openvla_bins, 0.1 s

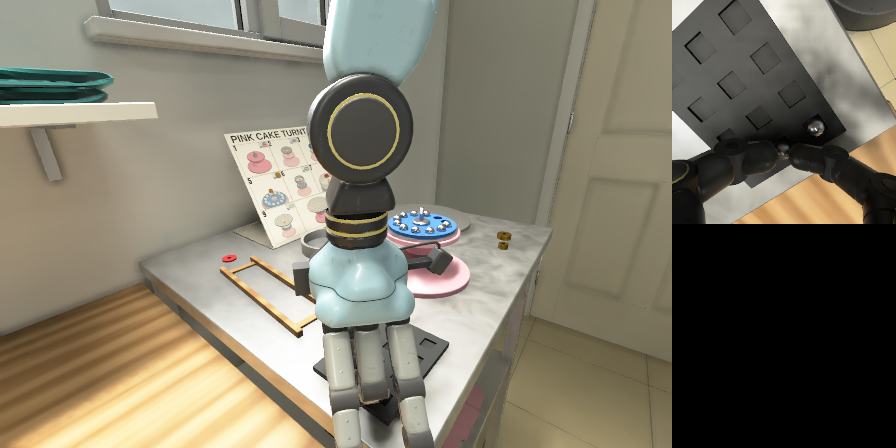R 28 176 366, 4 93 36, 14 35 -93, 8, tips 0 -18 158, 30 116 165, 0 14 160, -30 117 163. Base. Camera 315, -4 -93 -35

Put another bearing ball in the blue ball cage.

132 115 131 127 136 131 0 128 128 128 128 128 128 128 128 128 128 128 128 128 128 128
